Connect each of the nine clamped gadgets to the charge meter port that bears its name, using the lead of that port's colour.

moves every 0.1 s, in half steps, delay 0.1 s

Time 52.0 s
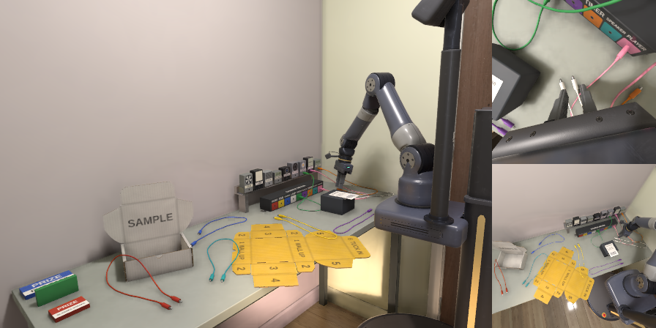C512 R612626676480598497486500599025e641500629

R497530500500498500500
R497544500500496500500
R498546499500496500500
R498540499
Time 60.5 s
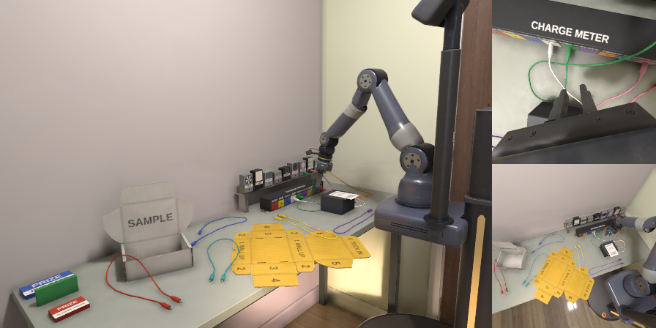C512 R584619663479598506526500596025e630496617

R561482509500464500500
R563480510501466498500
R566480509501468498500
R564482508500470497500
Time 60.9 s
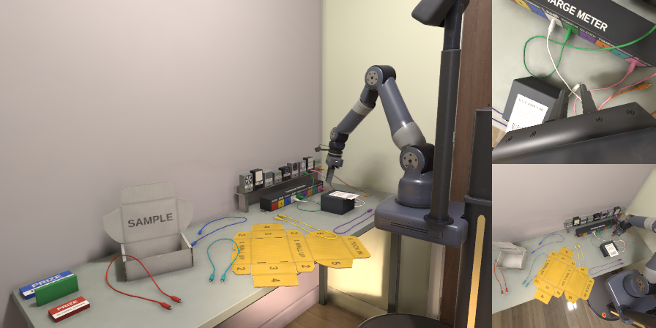C512 R598615665479598500501500600025e638494617

R554484508500476497500
R544488508501484498500
R534490505500492500500
R519494502500496500500
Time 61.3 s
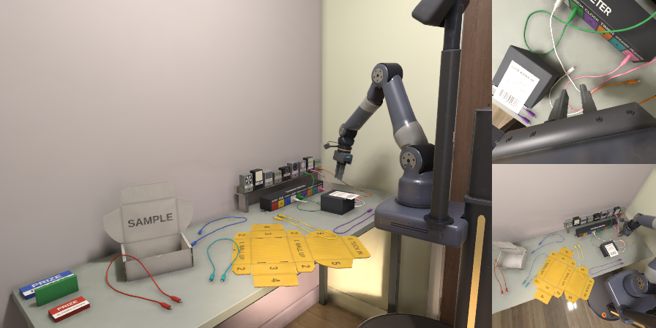C512 R610611667480598497482500598025e644492616

hold
hold
hold
hold
hold
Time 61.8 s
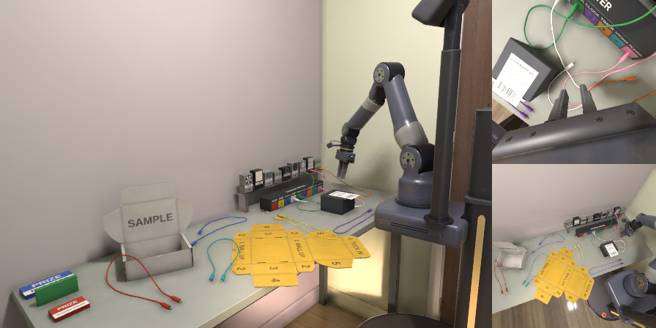C512 R612611667481598496481500598025e645491616

R500500500
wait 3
R500490500500508500500
R498480499500516500500
R492474497500524500500
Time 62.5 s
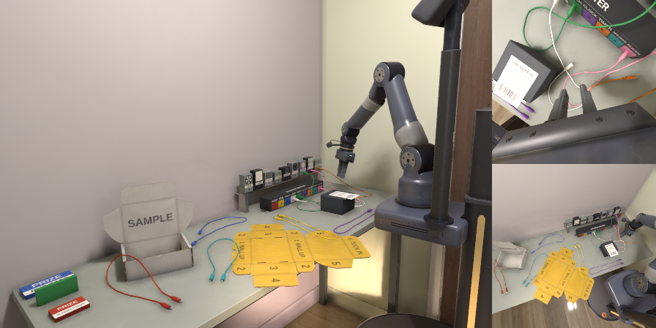C512 R612609668480598497485500599025e645491616

R485474494500530500500
R476480492500534500500
R470488490500536500500
R471496488500538500500
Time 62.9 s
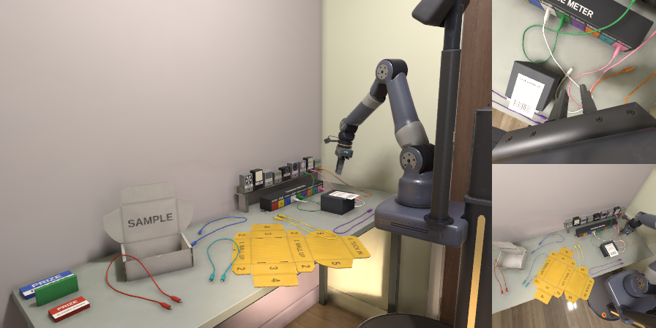C512 R607605666480598502508500600025e645489611

R473504490500538500500
R476512489499538502500
R480518493499538502500
R484524495500538500500
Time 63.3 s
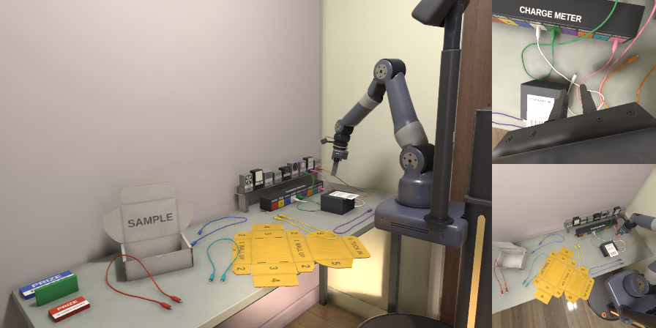C512 R602606664481598507536500593025e643488609

R488528496500536500500
R494530498500536500500
R498532499500538500500
R500534500500538500500
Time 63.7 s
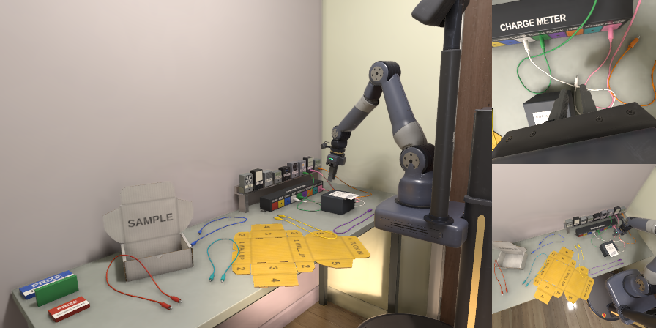C512 R599614664485598512563500578025e638491611

R500534500500538500500
R501536498500536500500
R503536500500532500500
R503534500500522500500
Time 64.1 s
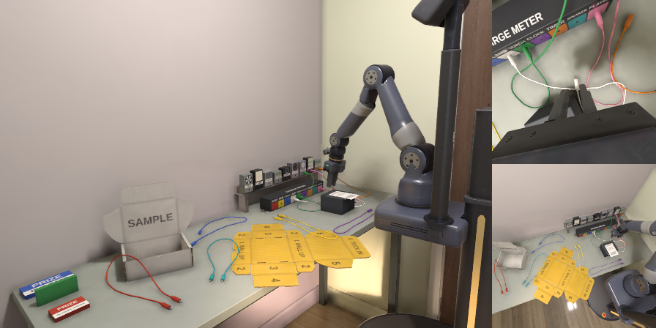C512 R599622664489598516581500558025e633494615

R502528501500512500500
R502516501502506501500
hold
hold
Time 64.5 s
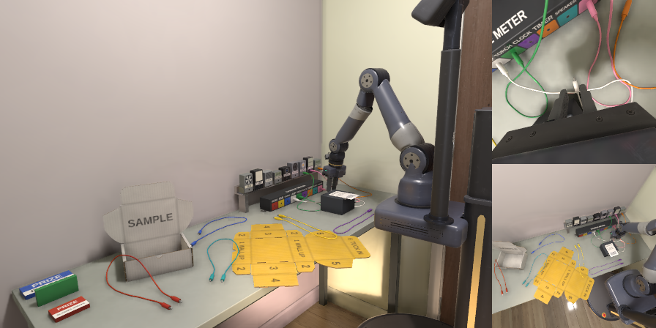C512 R599626664490598517585500553025e631496618

hold
hold
R500512503497498498497
R499528504494498498497
R500542503491496496500
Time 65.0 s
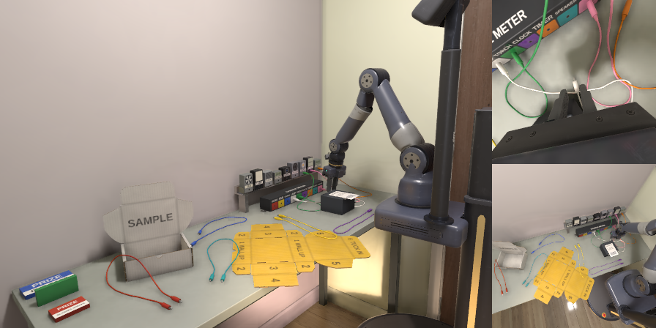C512 R599627664490598516584500554024e631497619

R502548501492494494500
R502544501494496495500
R503534500
R506522495
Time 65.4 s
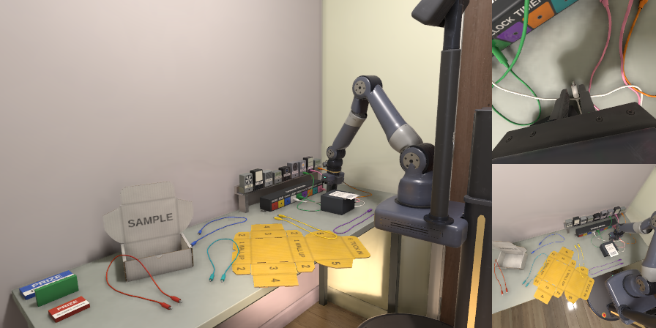C512 R599637665493599510583500556022e626505627

R506514492
R504506495
R502504497
hold
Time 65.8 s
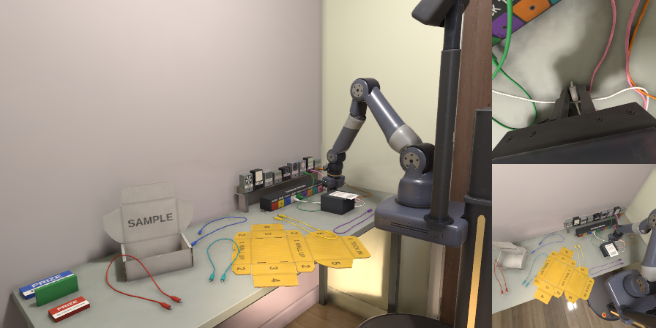C512 R600640664493599510583500556022e625506627

R502504497500500500478
hold
hold
hold
hold
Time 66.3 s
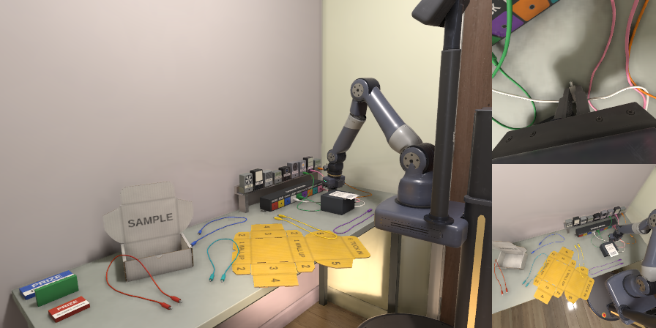C512 R600640664493599510583500556010e625506627

hold
R501484498
R496464502
R477452518
R457450528500496500500
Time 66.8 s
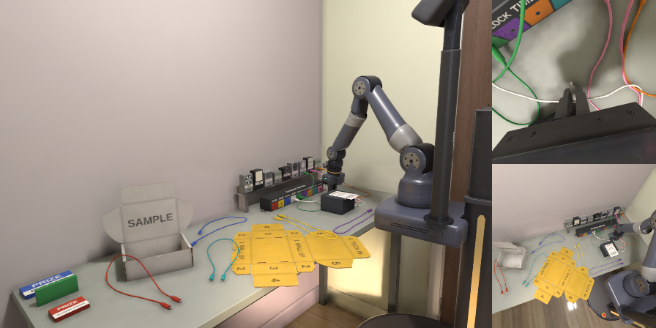C512 R599635664493599510583500556010e627503625

R452436517500494500500
R452418497502494501500
R446418482502494501500
R435430473500494500500
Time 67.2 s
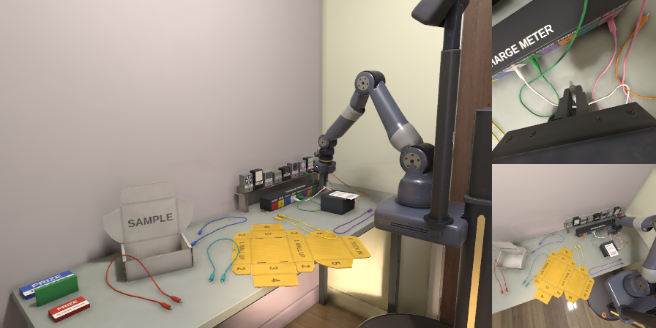C512 R586618666493599511580499560010e627497616

R422450467499494502500
R413470459500494503500
R408488456502494501500
R408498456502492501500
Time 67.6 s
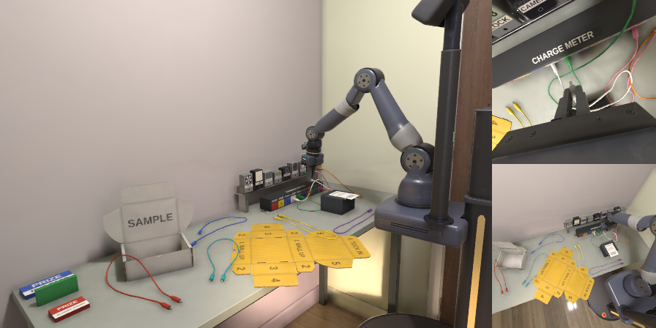C512 R571611659492599511578499563010e624496611

R408504456500492503500
R410504457500494503500
R410504457499494502500
R408502456499494502500
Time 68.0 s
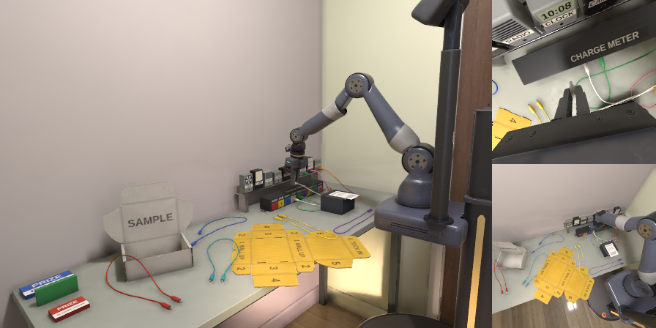C512 R550611650491599511574499567010e613501607

R407502457500494503500
R409504464502494501500
R411506478
R418506493500496503500
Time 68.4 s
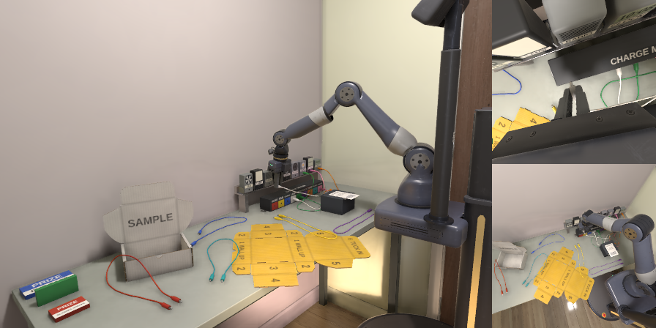C512 R529613641490599511571499570010e602509604

R443504510
R468504519
R486502515
hold
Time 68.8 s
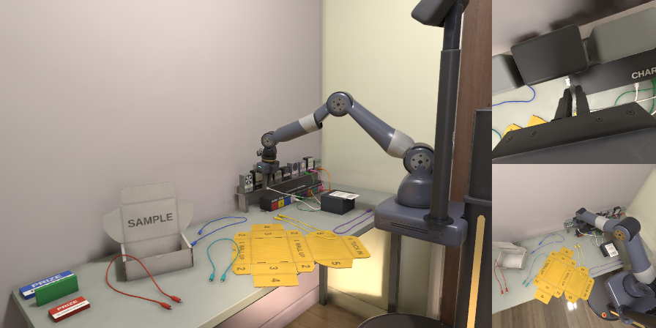C512 R518614644489599511571500571010e594518606

hold
hold
hold
hold
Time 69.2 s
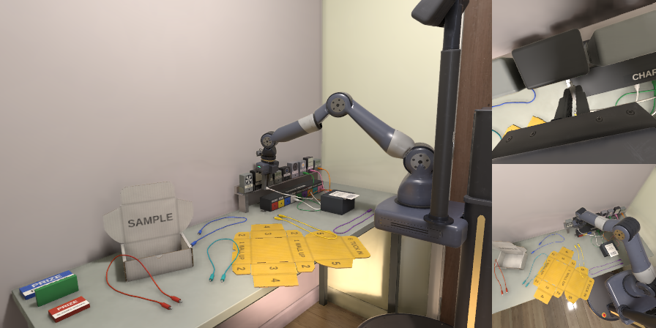C512 R518614644489599511571500571010e594519606

R504496501
hold
hold
hold
R496496509
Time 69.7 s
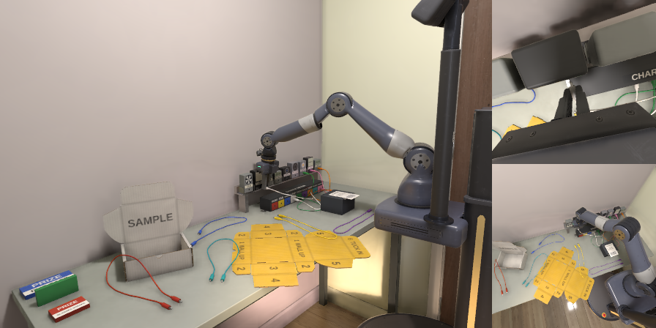C512 R518614644489599511571500571010e594519606

R488496516
R489498514
R493500510
R493498510
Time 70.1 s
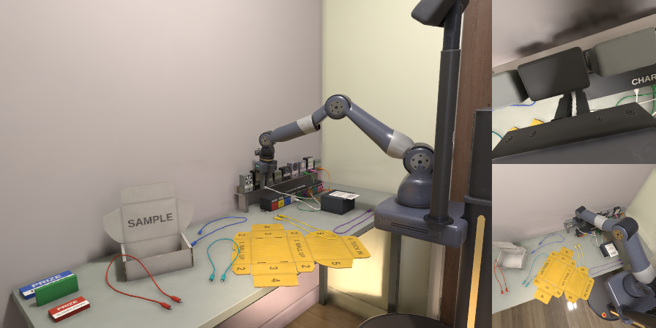C512 R516614646489599511571500571010e593521607

R493498510
R489498512
R486496515
R484496518
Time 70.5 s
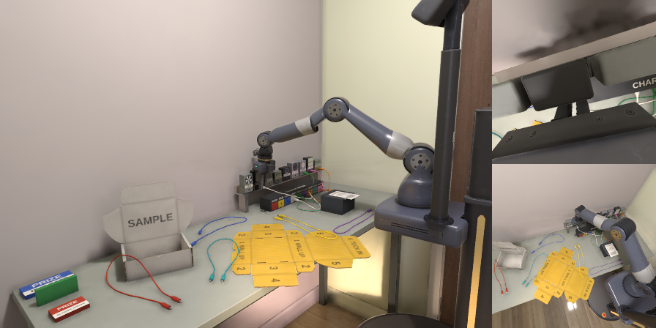C512 R514614648490599510571500571010e591524608

R483496520
hold
hold
hold
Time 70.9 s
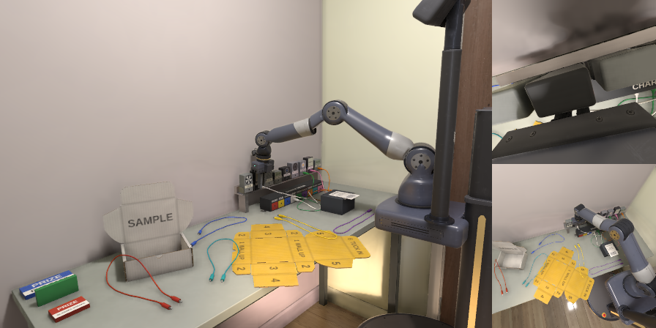C512 R513614649492599509571500571010e590527609

R485498516
hold
R496498509
R506500499
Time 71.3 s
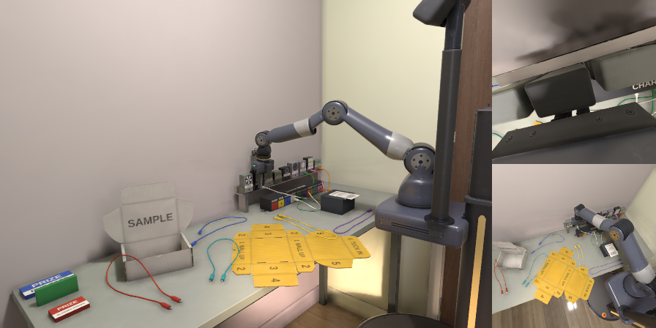C512 R513614649491599509571500571010e590526609

R507498498
hold
R506498499
hold
R506498499500500500515
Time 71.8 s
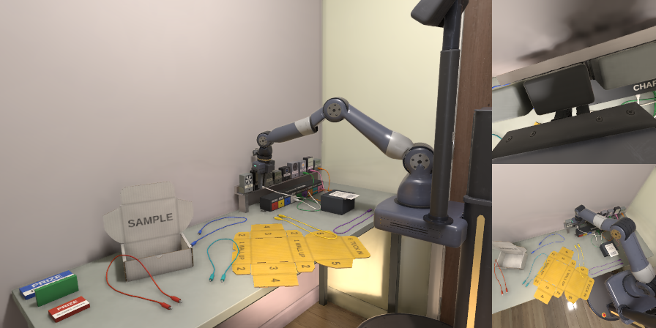C512 R513614649489599511571500571010e591524609

hold
hold
hold
R504496498
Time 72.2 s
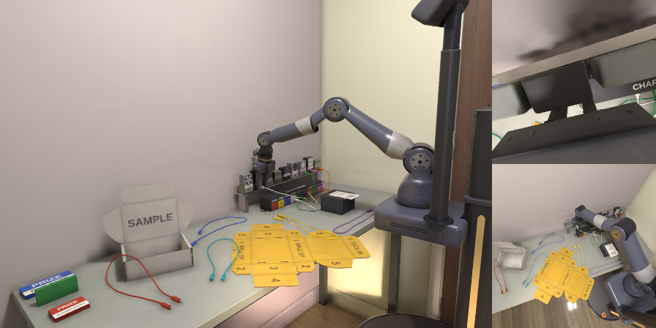C512 R514614648489599511571500571025e591523608

R509482492
R518466483
R532462461500498500500
R545468441502494501500
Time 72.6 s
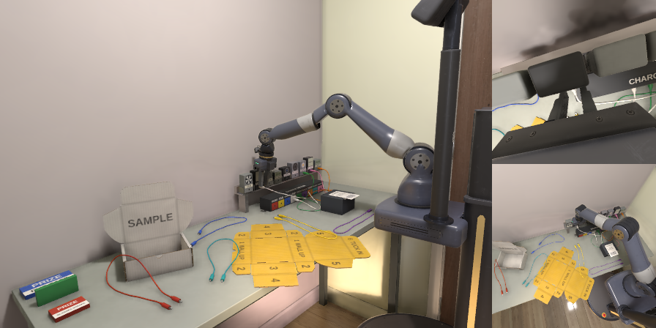C512 R516610646489599511570500571025e593520607

R551480426502490501500
R555494421502490501500
R552518421502490501500
R548538426503490502500
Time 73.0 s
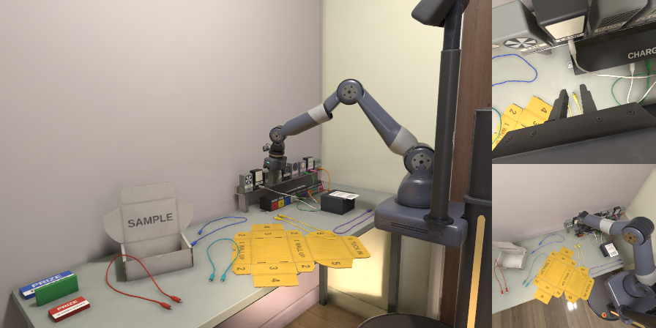C512 R527607629487598512565500576025e602507598

R538556443502490501500
R528564463500492503500
R518558476499494502500
R511540486
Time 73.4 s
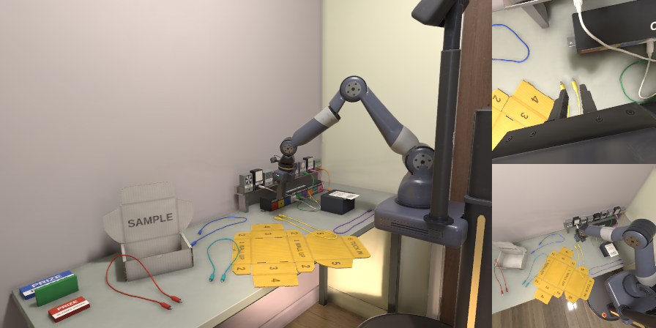C512 R534621618484598512560500580025e602505593

R506520495
hold
hold
R503498500
R503502500
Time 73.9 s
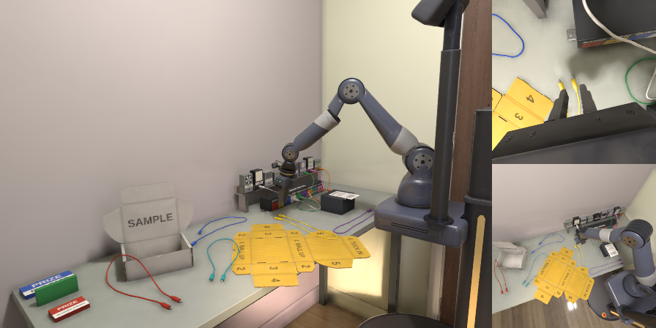C512 R535624617484598511559500580025e601506593

R502516501
R499532502
R499546502
R500552500502498501500
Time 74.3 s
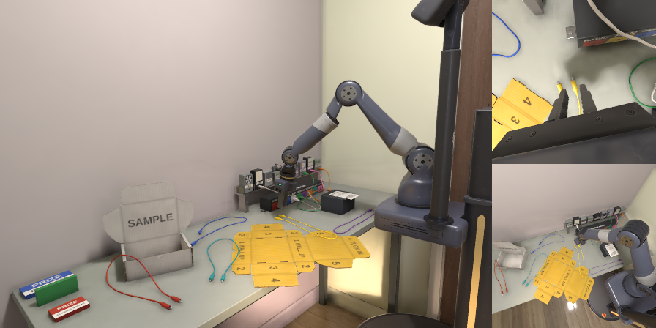C512 R534629617484598511559500580025e599508594

R503548500
R503534500
R503522500
R502516501
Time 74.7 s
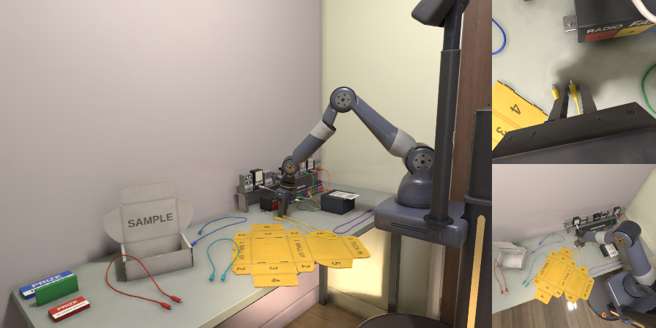C512 R534638617484598512559500581025e594513595

R502508501
hold
R503504500500500500475
hold
hold
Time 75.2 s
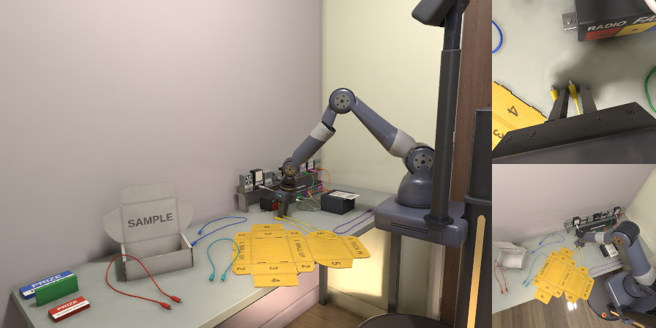C512 R534639617484598512559500581024e593515595

hold
hold
hold
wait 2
R514492491
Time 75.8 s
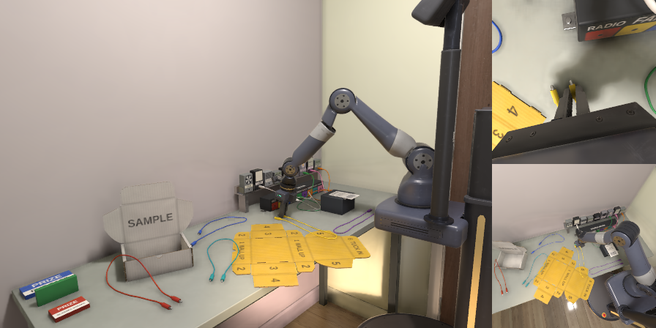C512 R534639617484598512559500581010e593515595

R526476482
R524440485500502500500
R518416499500504500500
R518420533500508500500
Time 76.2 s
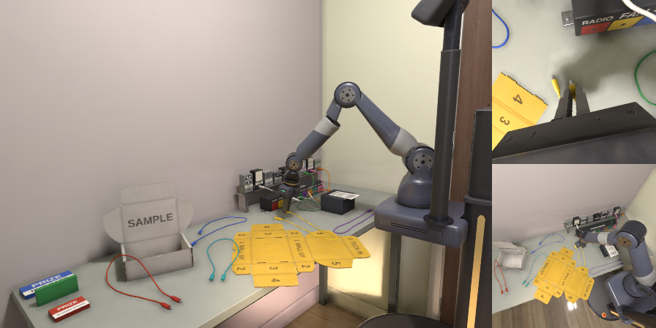C512 R538629615484598512560500580010e600506592

R518442569500510503500
R519476592500512503500
R519508597503512502500
R515542584503512502500
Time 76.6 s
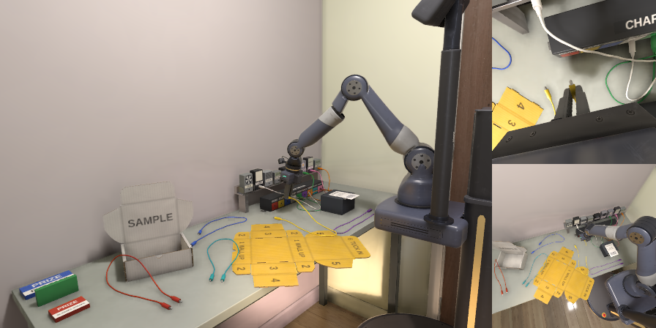C512 R542622630484598514566500575010e606503597

R508560566503510502500
R503558542502506501500
R502544524502504501500
R502522511
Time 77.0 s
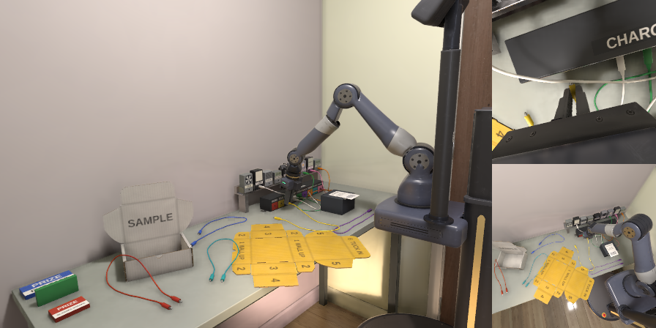C512 R543633642483597516570500571010e601510607

hold
hold
hold
R495498504
R490498507
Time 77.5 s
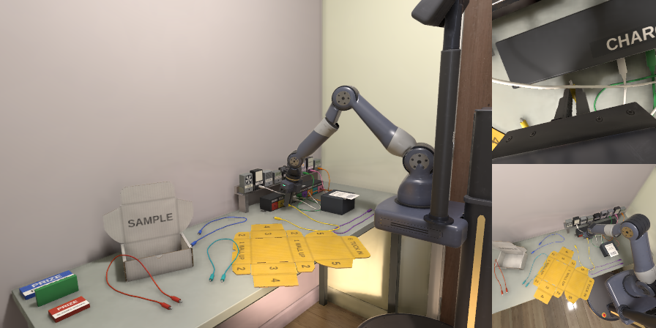C512 R543635643483597517571500571010e600513608

R491498508
R494498508
R493498510
R492498511
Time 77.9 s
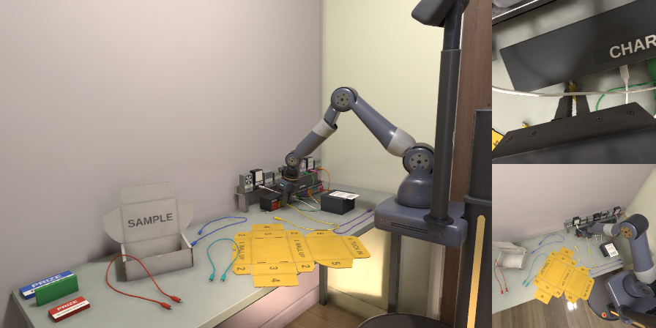C512 R541635645484597517571500571010e599514609

R489498512
R486496515
R482496517
R480496520
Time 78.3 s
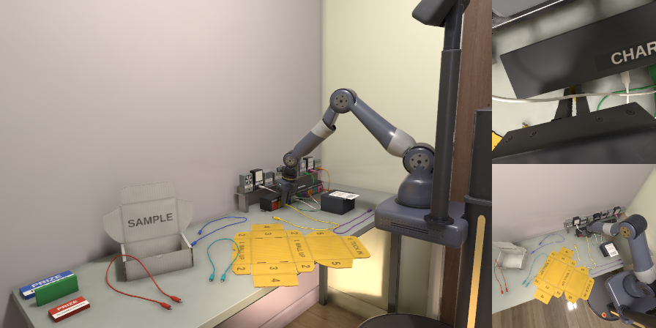C512 R540636646485598515571500571010e598515610

hold
hold
hold
R485498516
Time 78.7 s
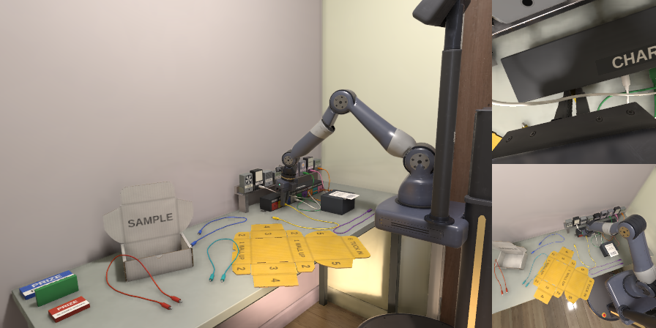C512 R539636647486598515571500571010e598516610

R486500515
R495500506
R504500498
R506500495
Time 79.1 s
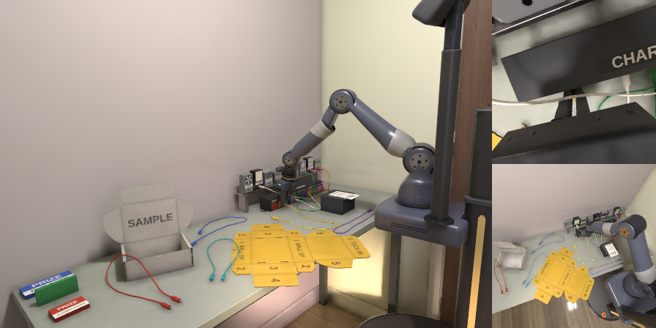C512 R539636647484598516571500571010e598516610

hold
hold
R505498496498500499515
hold
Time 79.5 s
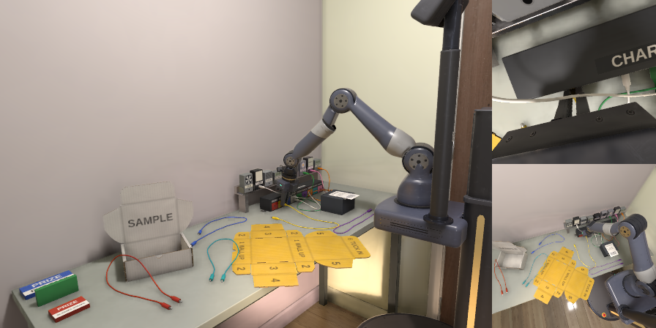C512 R539636646483597517571500571010e599515610

R504498498
hold
R503496500
R505478496
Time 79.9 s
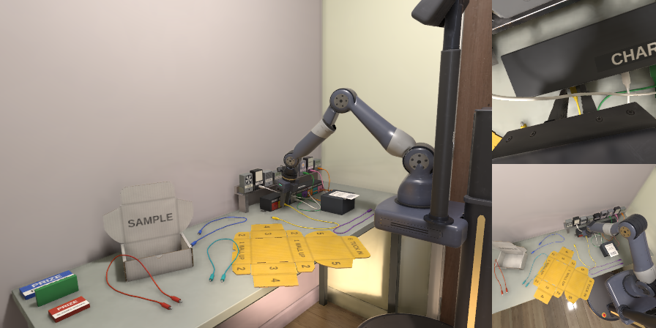C512 R540636646484597516571500571025e599515609

R509456492500498500500
R509434482500492500500
R505424466500484500500
R492432441498476499500
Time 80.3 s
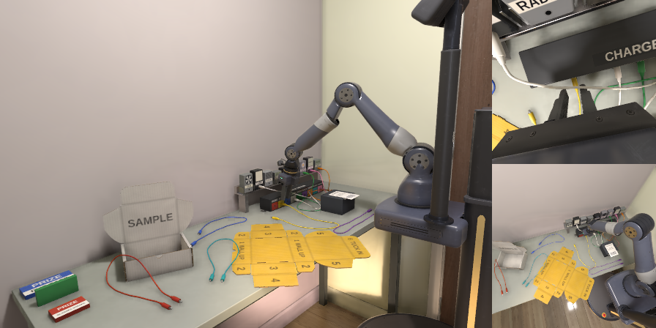C512 R541623642483597515566500575025e605507605

R477450418498472496500
R465476406498472496500
R461494406498472499500
R463512412498474499500
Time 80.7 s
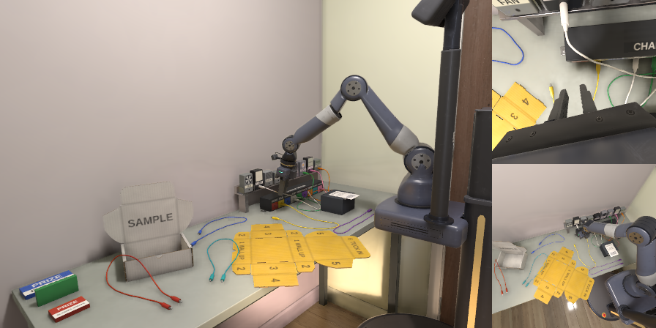C512 R535617625482598511551499586025e605503598

R469522424498478499500
R480530450498486499500
R492530474
R499520492499498502500
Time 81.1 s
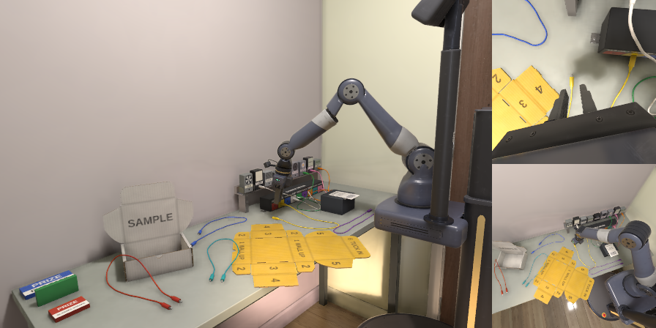C512 R528622611482598508539499592025e600506591

hold
hold
R503498500
hold
R500506500500506500500
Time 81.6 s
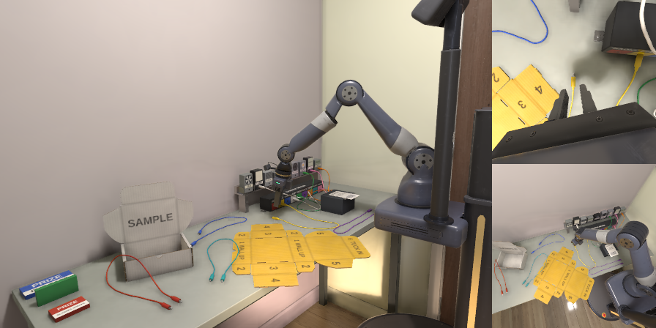C512 R528624611482598508538500592025e598508591

R497516500500512500500
R496526499500520500500
R496532499500526500500
R496534502500530500500
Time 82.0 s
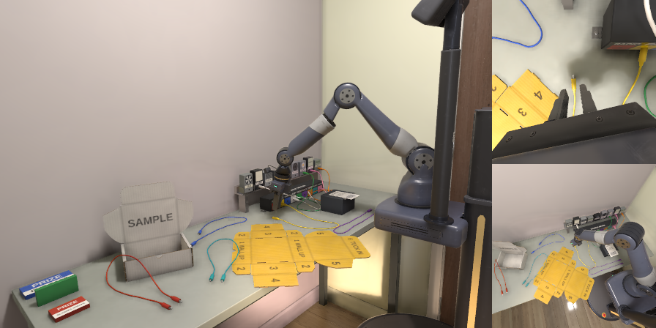C512 R527629611483598510551500586025e595511591

R498536503500530500500
R500536500500520500500
R501532498500510500500
R502524501
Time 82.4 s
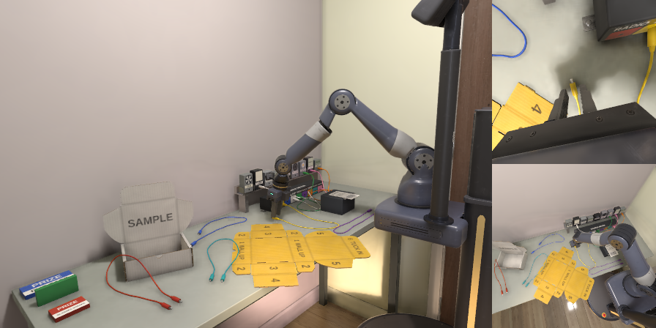C512 R526637611485598513564500577025e590517591

R502518501
hold
hold
R503502500500500500475
hold
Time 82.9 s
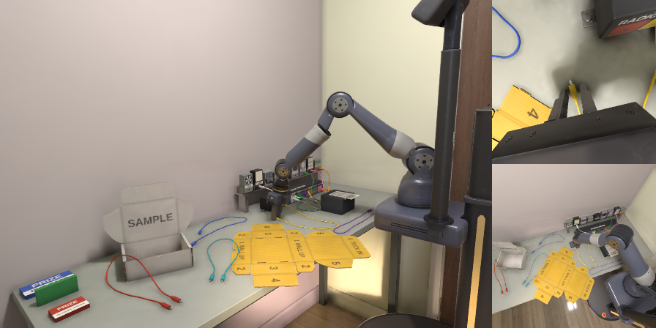C512 R526639611485598513564500577025e589518591

hold
hold
hold
hold
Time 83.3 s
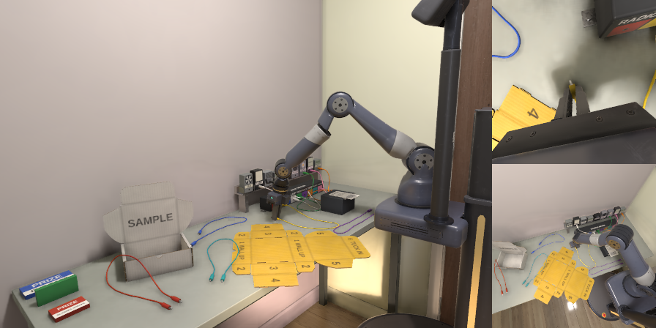C512 R526639611485598513564500577010e589518591

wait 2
R516490489
R527472480
R522436484500500503500
R509410494
